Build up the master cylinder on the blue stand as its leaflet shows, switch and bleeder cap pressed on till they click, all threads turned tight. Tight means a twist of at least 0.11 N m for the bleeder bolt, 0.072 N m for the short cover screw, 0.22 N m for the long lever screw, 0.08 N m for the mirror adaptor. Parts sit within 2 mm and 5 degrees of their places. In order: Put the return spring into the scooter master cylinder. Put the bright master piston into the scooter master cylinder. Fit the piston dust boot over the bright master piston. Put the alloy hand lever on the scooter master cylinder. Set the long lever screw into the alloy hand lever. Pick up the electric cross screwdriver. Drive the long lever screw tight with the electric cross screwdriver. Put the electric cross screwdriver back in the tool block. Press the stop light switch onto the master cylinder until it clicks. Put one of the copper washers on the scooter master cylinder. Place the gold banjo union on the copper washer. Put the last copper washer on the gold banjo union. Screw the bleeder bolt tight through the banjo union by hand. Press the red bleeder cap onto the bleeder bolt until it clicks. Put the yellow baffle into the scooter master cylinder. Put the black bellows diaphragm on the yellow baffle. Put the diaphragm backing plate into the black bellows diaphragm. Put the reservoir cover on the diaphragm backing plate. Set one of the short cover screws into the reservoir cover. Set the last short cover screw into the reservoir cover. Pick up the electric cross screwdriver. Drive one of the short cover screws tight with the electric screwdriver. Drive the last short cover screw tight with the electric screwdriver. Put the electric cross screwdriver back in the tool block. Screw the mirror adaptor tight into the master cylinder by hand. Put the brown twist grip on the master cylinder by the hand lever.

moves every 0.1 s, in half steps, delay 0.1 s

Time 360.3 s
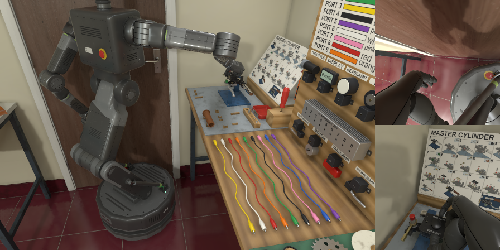C531 R567627600496584554599496515026t517519607i517573608m507545563r489543556l478541551e537559498 L349734570538583459570445454096t515512623i521394624m504394625r487393622l472396602e328612544

hold
R502502504
R502498504
R502494504502500499500
R502492504504498500500
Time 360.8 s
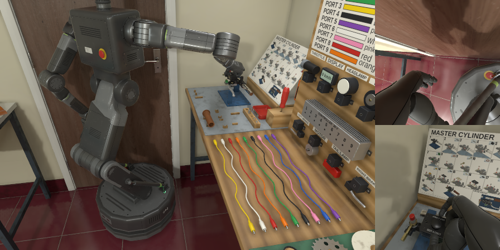C531 R567627600495584553599496515026t516518608i517573608m507545563r489543556l478541551e537559498 L349734570538583459570445455096t515512623i521394624m504394625r487393622l472396602e328612544

hold
hold
hold
hold
